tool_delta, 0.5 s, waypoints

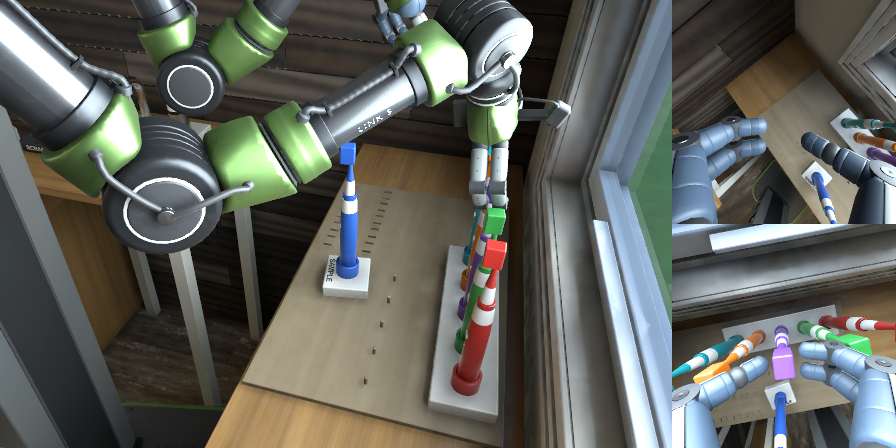R 211 373 562, 18 98 -12, -36 -5 -93, 29, tips 0 -24 129, 12 23 130, -12 23 131. L 127 275 843, 29 90 34, 52 15 -84, 33, tips 0 25 129, 12 -25 130, -12 -25 131. Base. Camera 623, 1 60 80, 100 -1 0

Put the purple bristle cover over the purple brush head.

R504538436500500500501t500500501i500500500m500500500 L500500500500500500501t500500500i500500500m500500500 B500500500
